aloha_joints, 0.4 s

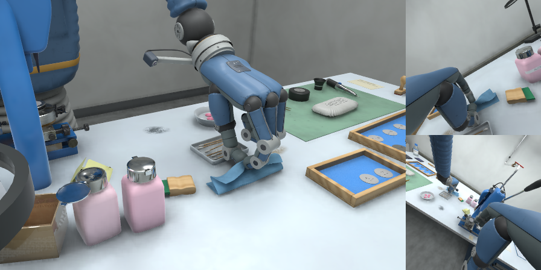R joints 152 5 55 141 81 50 -49, 416 -11 254, 0 0 -100, 100 0 0, 154, tips 26 -17 196, 37 167 199, 7 168 200, -22 168 194. L joints 109 -1 -5 78 0 25 8, 925 304 21, 31 1 -95, -95 -9 -31, 0, tips 30 -60 175, 34 -84 177, 11 -72 102, -19 -69 90. Torso joints 276. Camera 1313 -66 346, -74 50 -44, 55 84 3
[1.899, -0.023, -0.090, 1.369, -0.001, 0.438, 0.135, 0.00, 0.030, -0.060, 0.175, 0.034, -0.084, 0.177, 0.011, -0.072, 0.102, -0.019, -0.069, 0.090, 2.658, 0.081, 0.956, 2.456, 1.420, 0.878, -0.851, 1.00, 0.026, -0.017, 0.196, 0.037, 0.167, 0.199, 0.007, 0.168, 0.200, -0.022, 0.168, 0.194, 0.276]

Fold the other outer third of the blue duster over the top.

[1.888, -0.018, -0.086, 1.262, -0.006, 0.233, 0.135, 0.00, 0.031, -0.069, 0.172, 0.035, -0.075, 0.173, 0.011, -0.072, 0.102, -0.019, -0.069, 0.090, 2.659, 0.081, 0.956, 2.457, 1.420, 0.878, -0.851, 1.00, 0.026, -0.017, 0.196, 0.037, 0.167, 0.199, 0.007, 0.168, 0.200, -0.022, 0.168, 0.194, 0.276]
